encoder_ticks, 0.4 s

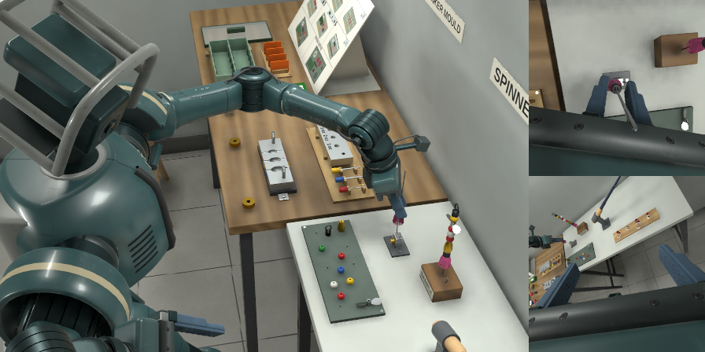R joints -27 72 93 130 -63 98 41, 276 -361 384, 68 35 -65, 9 -91 -40, 110. L joints 75 45 -73 90 -114 78 37, 589 240 108, 38 -4 -92, -11 -99 0, 24. Torso joints 351. Base. Camera 366 -790 1044, -4 77 -64, 100 3 -3
1739,2870,3101,3529,1331,3164,2514,110,2902,2562,1216,3066,753,2934,2466,24,351,0,0,2048

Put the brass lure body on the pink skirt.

1740,2870,3101,3530,1331,3164,2514,110,2890,2610,1221,3150,752,2943,2501,24,351,0,0,2048
